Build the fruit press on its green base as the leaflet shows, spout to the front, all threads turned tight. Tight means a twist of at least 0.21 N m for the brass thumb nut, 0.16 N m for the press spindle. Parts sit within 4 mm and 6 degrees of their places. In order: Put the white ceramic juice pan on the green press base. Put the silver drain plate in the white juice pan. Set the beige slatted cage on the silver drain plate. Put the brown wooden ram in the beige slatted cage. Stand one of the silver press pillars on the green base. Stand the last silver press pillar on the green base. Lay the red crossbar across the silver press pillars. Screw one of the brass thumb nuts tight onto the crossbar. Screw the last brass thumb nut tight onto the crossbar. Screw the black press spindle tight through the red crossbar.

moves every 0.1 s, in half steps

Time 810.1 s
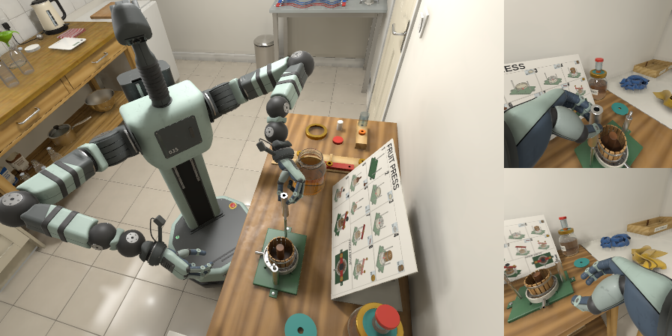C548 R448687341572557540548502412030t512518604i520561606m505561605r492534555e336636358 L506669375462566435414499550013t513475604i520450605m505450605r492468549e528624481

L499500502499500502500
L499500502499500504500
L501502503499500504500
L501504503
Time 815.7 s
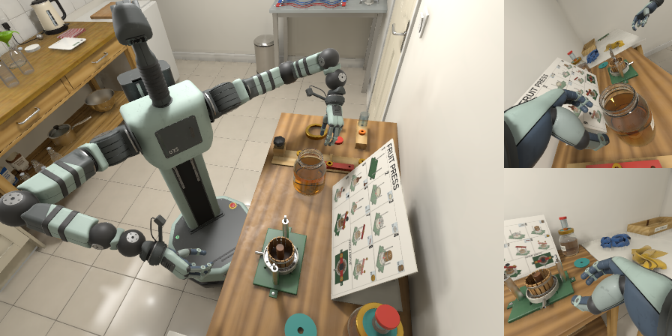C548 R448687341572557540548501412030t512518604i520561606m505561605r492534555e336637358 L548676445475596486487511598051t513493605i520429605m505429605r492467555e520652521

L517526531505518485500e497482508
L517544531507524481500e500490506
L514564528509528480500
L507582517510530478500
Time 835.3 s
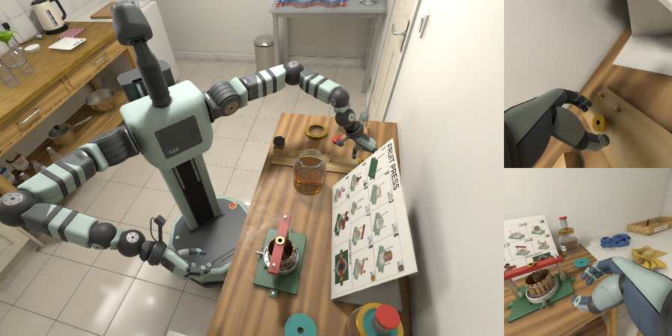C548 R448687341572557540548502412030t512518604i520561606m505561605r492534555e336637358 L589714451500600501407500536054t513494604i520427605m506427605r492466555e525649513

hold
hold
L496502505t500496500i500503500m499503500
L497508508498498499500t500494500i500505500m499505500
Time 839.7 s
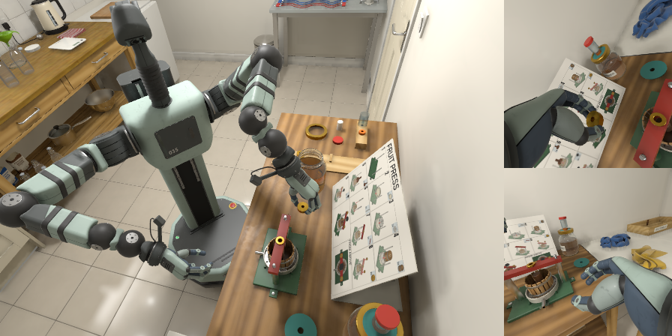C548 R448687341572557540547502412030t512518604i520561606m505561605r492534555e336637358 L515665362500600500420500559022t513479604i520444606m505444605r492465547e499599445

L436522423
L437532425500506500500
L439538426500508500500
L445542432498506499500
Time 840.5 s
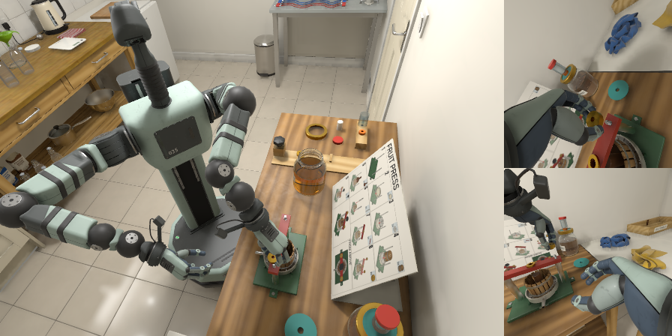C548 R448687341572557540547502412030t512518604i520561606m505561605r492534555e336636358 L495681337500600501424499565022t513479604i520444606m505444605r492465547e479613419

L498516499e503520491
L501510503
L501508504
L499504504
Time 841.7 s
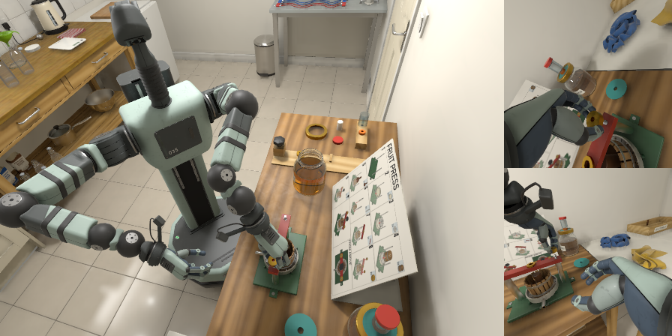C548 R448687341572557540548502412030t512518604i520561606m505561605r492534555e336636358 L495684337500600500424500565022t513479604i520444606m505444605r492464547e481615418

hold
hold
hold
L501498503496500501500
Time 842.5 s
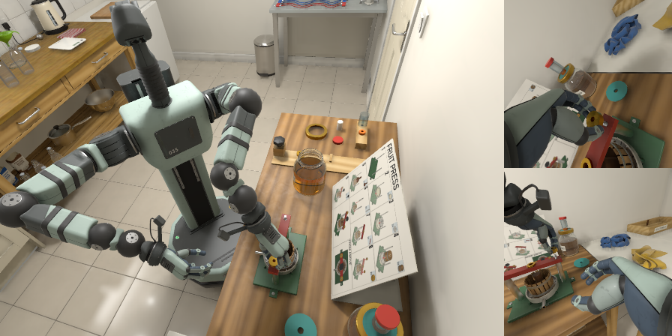C548 R448687341572557540548502412030t512518604i520561606m505561605r492534555e336636358 L495684336499600496424502565022t513479604i520444605m505444605r492464546e483615419

L499502504
L501504504
L501506503
L501508503
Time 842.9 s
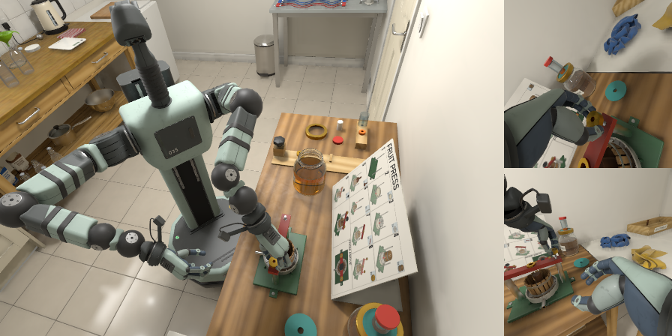C548 R448687341572557540548502412030t512518604i520561606m505561605r492534555e336636358 L495686336499600496424502565022t513479604i520444605m505444605r492464546e484615419

L501508504500502500500
L501508504500504500500
L501508504500508500500
L501506503500516500500
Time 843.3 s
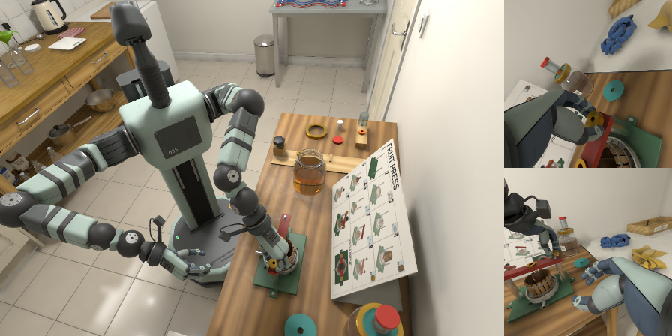C548 R448687341572557540548502412030t512518604i520561606m505561605r492534555e336636358 L495688337498600496427501568022t513479604i520444605m505444605r492464546e485616419

L501502503500522500500
L501500504498528499500
L501502503498532499500
L503500503500534500500
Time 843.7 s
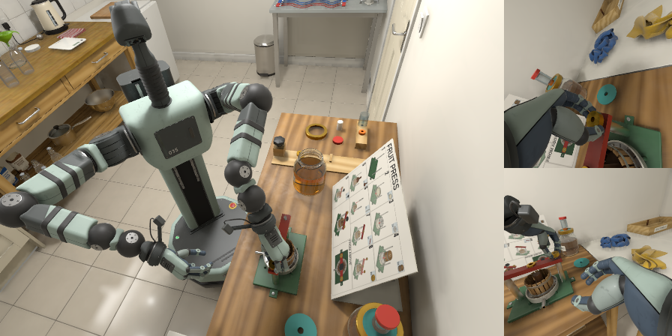C548 R448687341572557540548501412030t512518604i520561606m505561605r492534555e336636358 L495688337498600496444502583022t514479604i520444606m505445605r492464546e491615423

L503500503500534500500m500504499
L501500503500536500500
L501500503500534500500
L501500503500530500500
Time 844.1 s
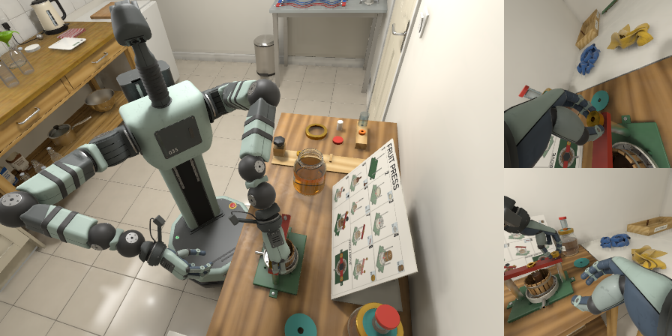C548 R448687341572557540548501412030t512518604i520561606m505561605r492534555e336636358 L495688336497600497467502594022t514479604i520444606m505445605r492464546e496614427

L501500503500526500500
L501500503500520500500
L501500503500512500500
hold
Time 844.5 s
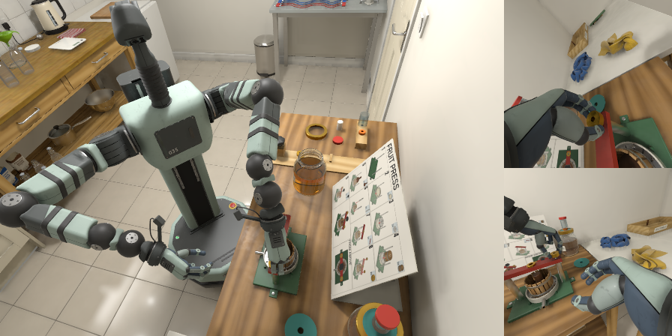C548 R448687341572557540548502412030t512518604i520561606m505561605r492534555e336637358 L495688336497600498479502598022t514479604i520444606m505445605r492464546e499615428

hold
L504502495503496499500t499491498i499506498m500503499
L509502486506490496500t500497500i500502500m500501500
L522502484506488496500t500499500i500499500m500499500
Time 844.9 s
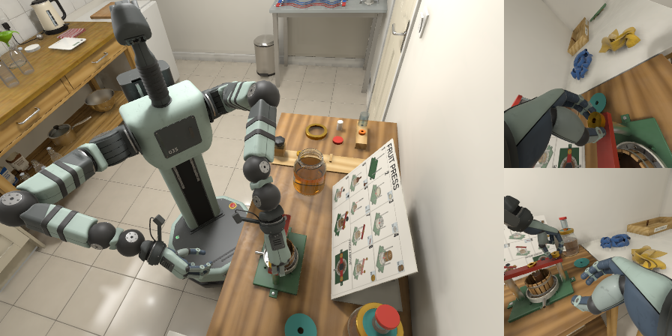C548 R448687342572557540548501412030t512518604i520561606m505561605r492534555e336636358 L496688335499600501475499597026t514485605i520446605m505446605r492464546e496615426

L534502482501488498500t500497500i500497501m500497501
L532502475498488499500t500495499i500496500m500497500
L518498468497488501500i500497500m500497500
L492498468499490502500t502496499i500496500m500496500
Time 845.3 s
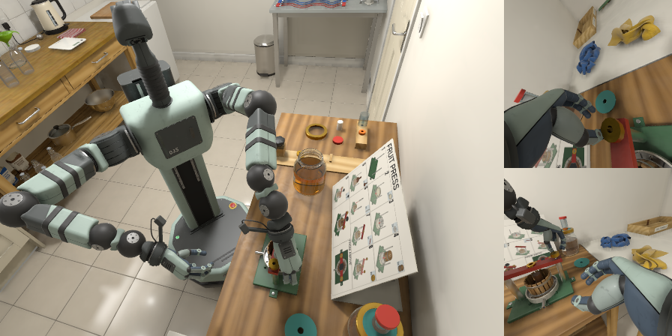C548 R448687341572557540548502412030t512518604i520561606m505561605r492534555e336637358 L502689329498600500467499594028t512483605i520442605m505443605r492464546e493619422

L472496476500490500500t503500499i500493500m500494500r500501503
L463498496500490500500t503504500m500495500r500501504
L462498512498488499500i500497500r500501504
L472500531500488500500t504510501m500498500r500501505
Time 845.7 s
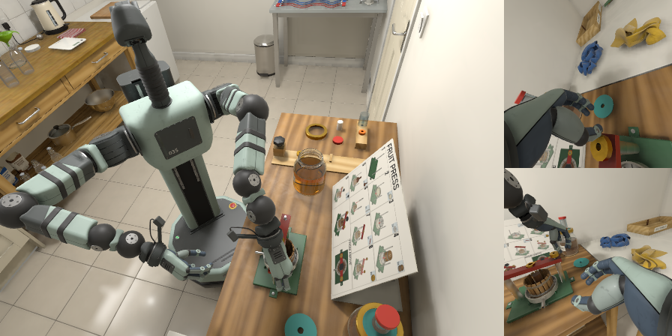C548 R448687341572557540547502412030t512518604i520561606m505561605r492534555e335636358 L495689328499600500460500592028t514477603i520436605m505437605r492465550e487620419

L487502542500488500500t502513502r500501504
L513502543500488500500t498514501r500501504
L531502534500490500500t496511501
L540500514500490500500t494507500
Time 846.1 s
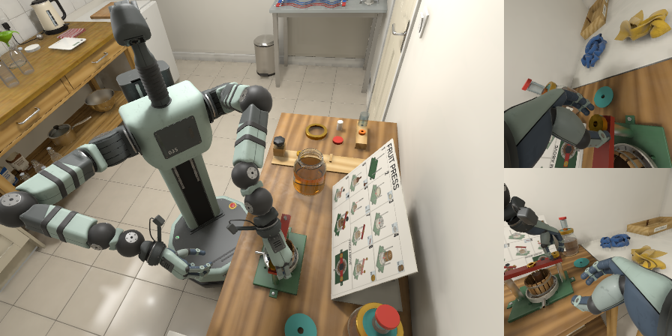C548 R448687341572557540547501412030t512518604i520561606m505561605r492534555e336636358 L498689335499600500453499588043t515492605i520436605m505436605r492466555e491616422

L538500494500488500500t495502500
L524500479500488500500t497496500
L508498471500490500500t499494500
L488498473500490500500t501491500
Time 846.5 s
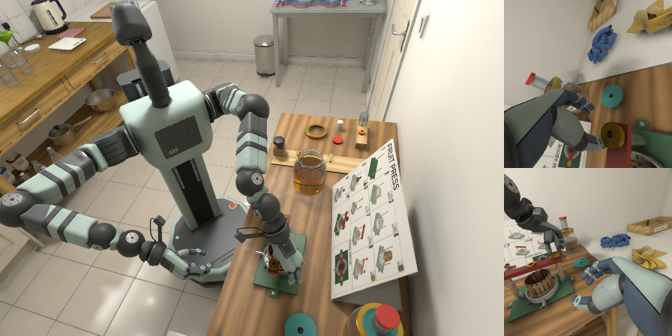C548 R448687341572557540548502412030t512518604i520561606m505561605r492534555e336637358 L503689330499600501445499584044t507493604i520436605m505436605r492466555e488620419

L473498480498490499500t505490500
L461498495498490499500t509492500
L457500513499488502500t511498501
L468502531499488502500t511505502e504492506
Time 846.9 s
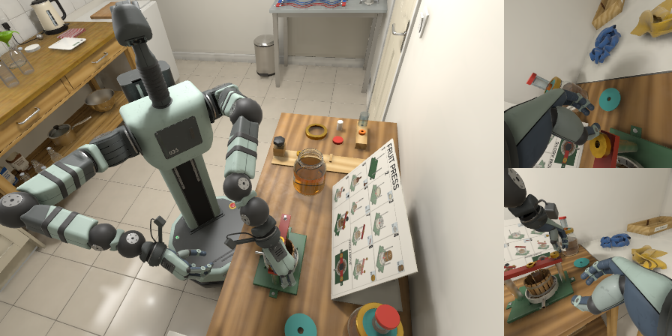C548 R448687341572557540548502412030t512518604i520561606m505561605r492534555e336636358 L498689328499600500440500580024t511473602i520436605m505436605r492466555e482621416

L487504544500490500500t507512503e519490511
L515504543502488501500t501515502
L533502533500488500500t497514501
L542502514500488500500t493510500
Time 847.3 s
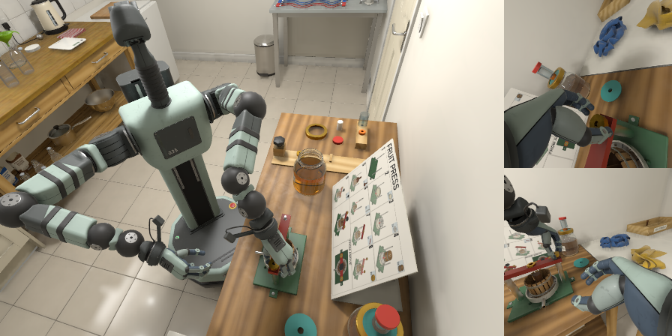C548 R447687341572557540547501412030t512518604i520561606m505561605r492534555e335637358 L499689335499600500433499574043t522492605i520436605m505436605r492466555e486618419

L542500495500488500500t491503500
L529500478500490500500t491495500
L511498468499490497500t494489500
L487498470498488499500t500486500
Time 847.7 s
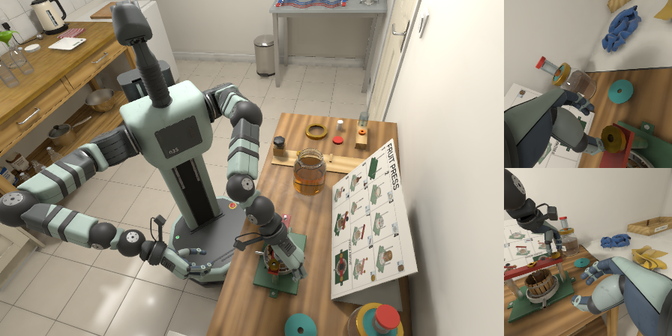C548 R448687341572557540548502412030t512518604i520561606m505561605r492534555e336637358 L504689331499600500427499568045t504494604i520436605m505436605r492466555e483623415

L469498481500488500500t506486501
L458500498500490500500t511491501
L456502516500490500500t511499501
L467504535500488500500t511508502
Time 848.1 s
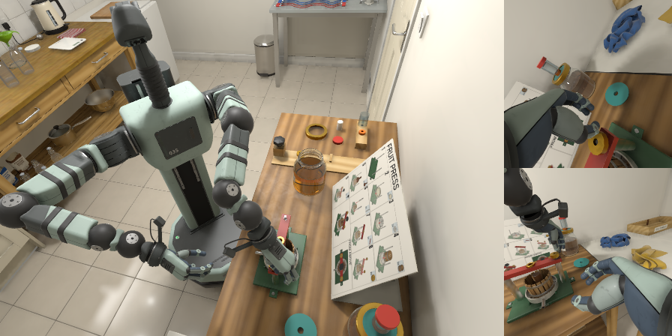C548 R448687341572557540548502412030t512518604i520561606m505561605r492534555e335637358 L498689330499600500422500562021t515470602i520436605m505436605r492466555e476625412

L480506546500488500500t506515503
L492504542500492500500t500518503
L499500527500494500500t496515501
L500500513t495507500
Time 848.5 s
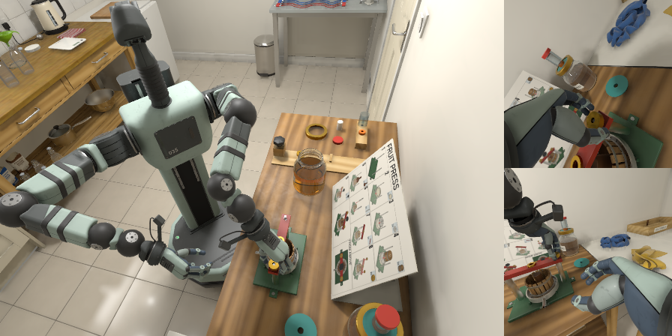C548 R448687341572557540548501412030t512518604i520561606m505561605r492534555e335637358 L496689336499600500418499557039t518488605i520436605m505436605r492466555e479620415

Lt495499500
Lt496496500
L499498504
hold
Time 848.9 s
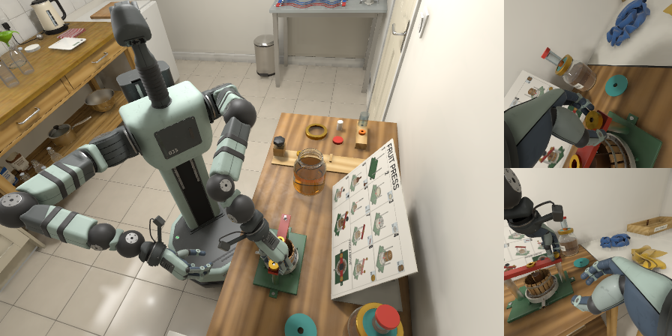C548 R448687341572557540548502412030t512518604i520561606m505561605r492534555e335637358 L495690336499600500418499557037t513486605i520436605m505436605r492466555e479620415

hold
L507498498
L510498495
L520498503503500499500
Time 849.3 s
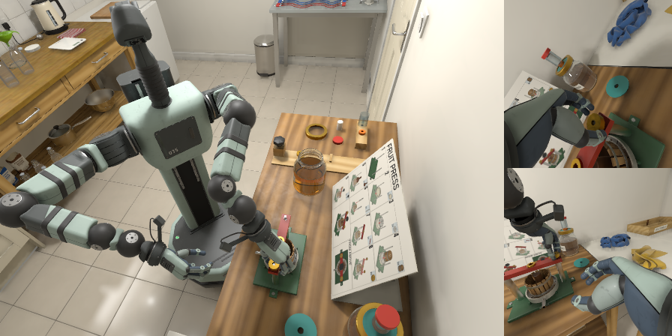C548 R448687341572557540548501412030t512518604i520561606m505561605r492534555e336637358 L497689335499600500418499558038t513488605i520436605m505436605r492466555e479621415

L530498512t500498500
L539498505
L537500490t499494499
L524500474t500491499
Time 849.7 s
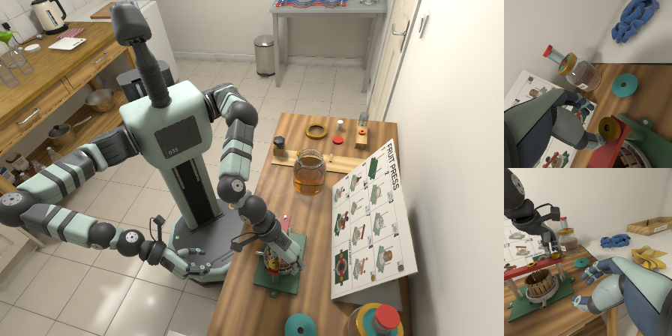C548 R448687342572557540548501412030t512518604i520561606m505561605r492534555e336637358 L504689335500600501418499557041t508490604i520436605m505436605r492466555e480623414

L504500465t504489499
L481498468t506491500
L464500481t508495500
L459502503t507501501
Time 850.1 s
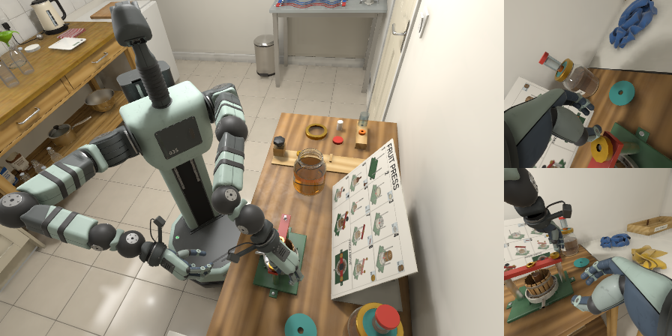C548 R448687341572557540548502412030t512518604i520561606m505561605r492534555e336637358 L500689329500600501418499558027t512476603i520436605m505436605r492466555e472630410

L463502521t506505501
L481500536t503508502
L498500542t499509502
L517498536t496508501
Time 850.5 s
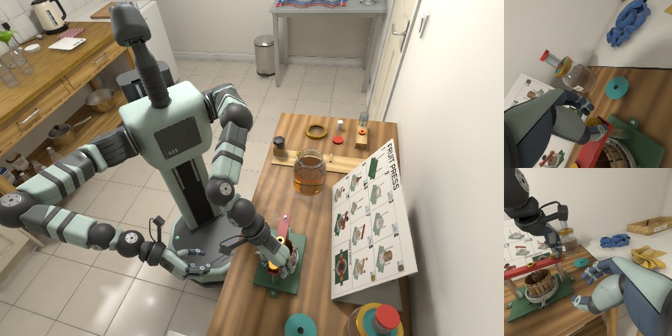C548 R448687341572557540547501412030t512518604i520561606m505561605r492534555e335637358 L496690334500600501418499558035t520484605i520436605m505436605r492466555e476623413

L531500526t494506500
L540500507t493502500
L537500490t492496500
L526500475t494491499
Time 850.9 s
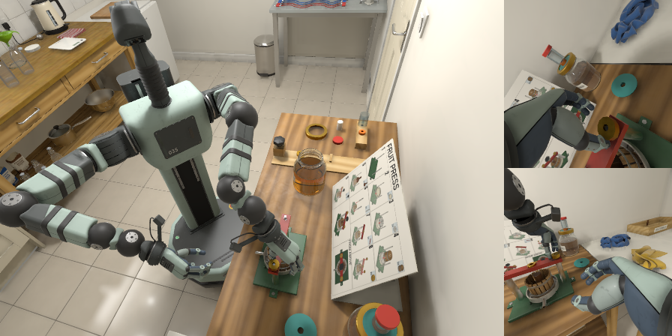C548 R448687342572557540548501412030t512518604i520561606m505561605r492534555e336637358 L503690335500600501418499557047t509496604i520436605m505436605r492466555e480623414

L507500467t499487499
L483498469t505486500
L466498477t509489500
L456500498t510496501
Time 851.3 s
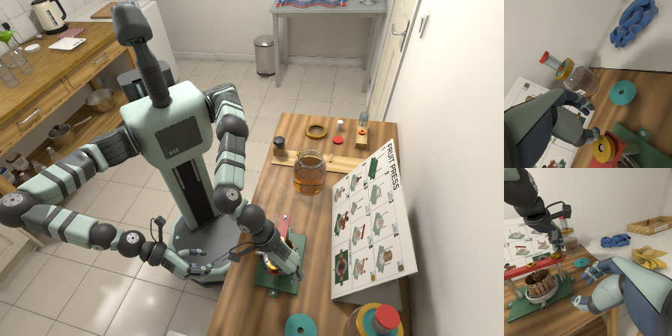C548 R448687341572557540548502412030t512518604i520561606m505561605r492534555e336637358 L501689329500600501418499557026t508475603i520436605m505436605r492466555e472630410

L459502520t509503501
L472502537t506508502e531472515
L485502543t502511502
L493500533t498512502
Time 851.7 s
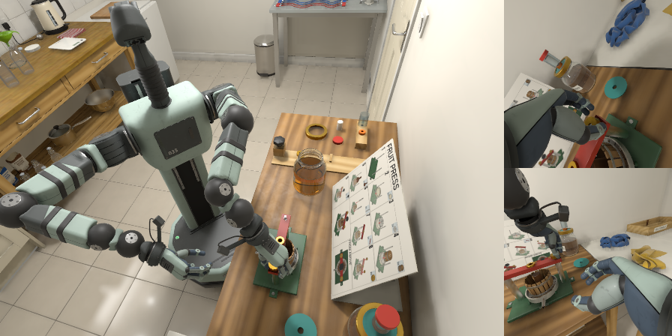C548 R448687341572557540547501412030t512518604i520561606m505561605r492534555e335637358 L495690335500600501418499557032t518481604i520436605m505436605r492466555e477624413

L497498522t495509501
Lt496503500
Lt497500500
Lt498498500
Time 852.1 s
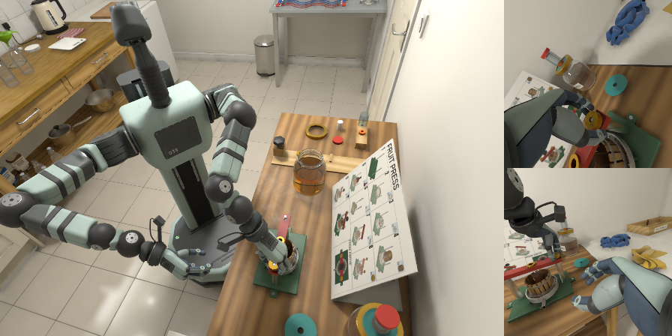C548 R448687341572557540548502412030t512518604i520561606m505561605r492534555e336637358 L495690336500600501418499557037t514486605i520436605m505436605r492466555e479622414

hold
Lt499498500i500502500m500501500
Lt500495500i500505500m500505500
Lt500494500i500505500
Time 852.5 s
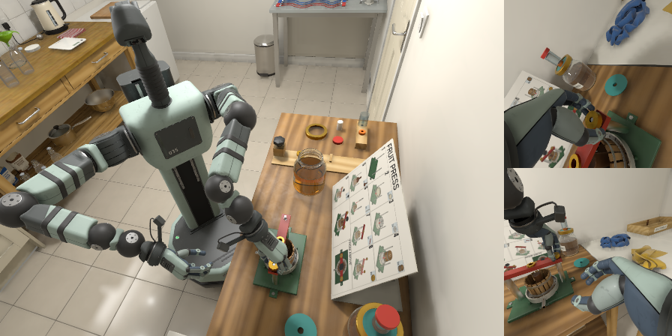C548 R448687341572557540548502412030t512518604i520561606m505561605r492534555e336637358 L495690336500600501418499557031t513483605i520440606m505439605r492466555e479622414

Li500506500m500505500
Lt500495500i500506500m500505500
Lt500499500i500506500m500505500
Lt500493498i500503499m500502499
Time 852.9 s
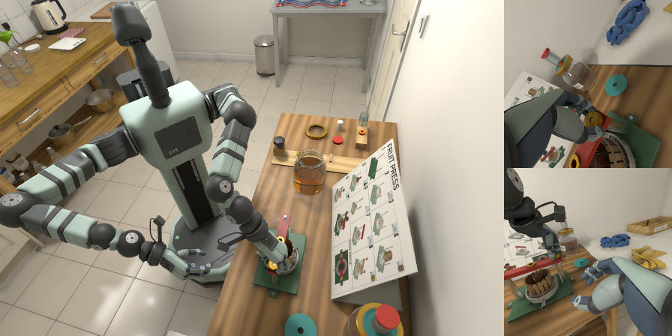C548 R448687341572557540548502412030t512518604i520561606m505561605r492534555e336637358 L495690336500600501418499557024t513480605i520444606m505443606r492466555e479622414

Lt501480494i499509497m500508497r500500498
Lt503468487i498514494m499513494
Lt504467486i498516494m499515494r500500498
Lt503467486i497517494m499516493r500500498
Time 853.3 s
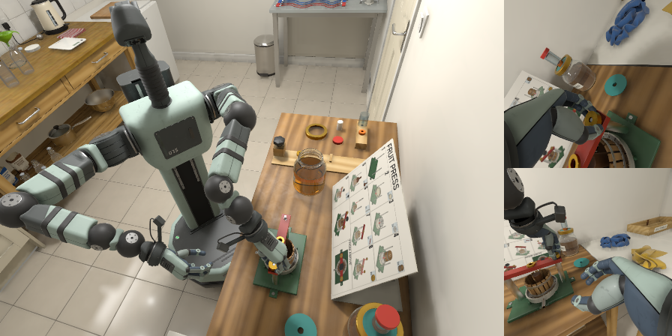C548 R448687341572557540548502412030t512518604i520561606m505561605r492534555e335637358 L494690336500600501418499557020t513477604i520445605m505443605r492466553e479622414

L501498504500510500500t502475491i498513496m500513495r500500498
L501498504500524500500t501477492i498512497m500511496r500500498
L501498504499536502500t501476491i499513496m500512496r500500498
L501498504499542502500t501472489i498515495m500513495r500500498
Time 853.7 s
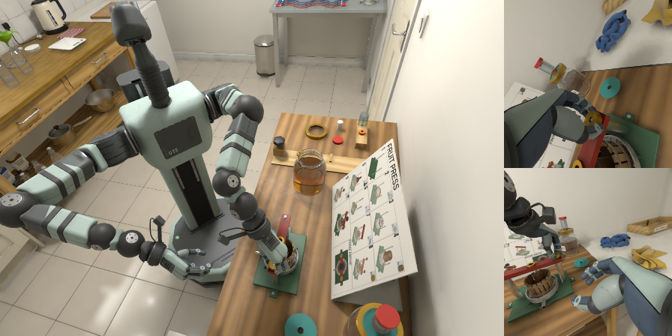C548 R448687341572557540548501412030t512518604i520561606m505561605r492534555e336637358 L495690336499600501431499572021t515477604i520444605m504443605r492466551e484620417

L501498503500546500500t501470487i498517494m500515494r500500498
L501498503500546500500t500468485i497518493m500515493r500499498
L499498502500546500500t498468486r500499498
L499498502500546500500m500514494
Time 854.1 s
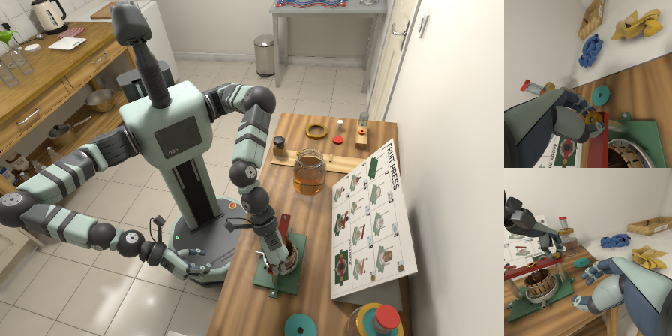C548 R448687341572557540548502412030t512518604i520561606m505561605r492534555e335637358 L495690336500600502459499591020t518477604i519444605m504445604r492465548e493617423

L499498502498534499500
L499498504497522501500t495468485m501513494r500499499
L499498504499518502500
L499498502500518500500t493468485
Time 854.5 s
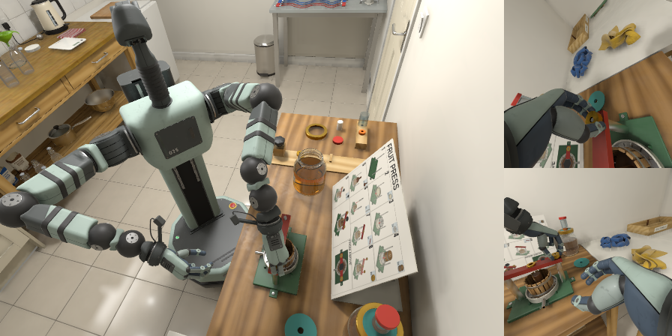C548 R448687341572557540548502412030t512518604i520561606m505561605r492534555e335637358 L495690336500600501475499597019t519477604i518444605m504445604r492464547e497617426

L499498502500516500500
L499498502500516500500t492468485
L499498502500516500500
L499498502500518500500t491468485i499518494
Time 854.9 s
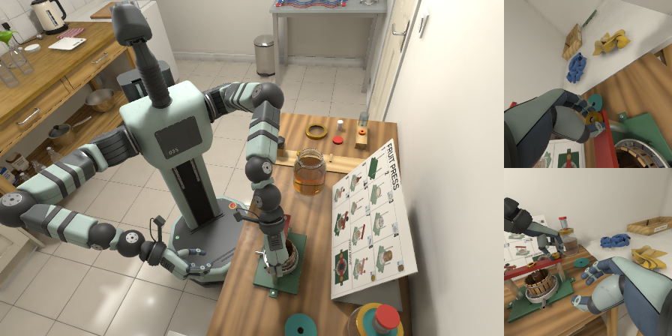C548 R448687341572557540548502412030t512518604i520561606m505561605r492534555e335637358 L495690336500600501486499599020t518477604i518444605m504445604r492464547e499617427

L499498502500518500500
L497498501500518500500
L496498501500516500500
L495498502500518500500
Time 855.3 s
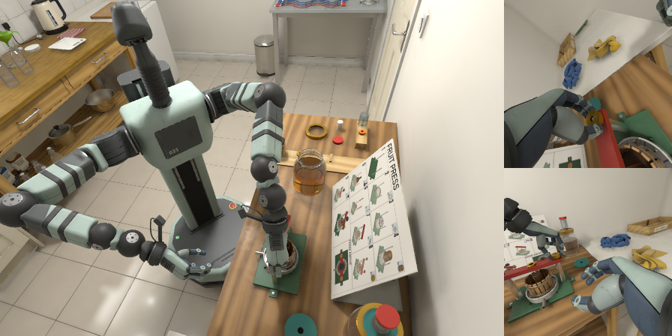C548 R448687341572557540548502412030t512518604i520561606m505561605r492534555e335637358 L495690336501600501498499600020t513477604i519443606m504446604r492464547e500618428

L495498502500530500500t496468485m501511495
L499498502500496500500
hold
hold
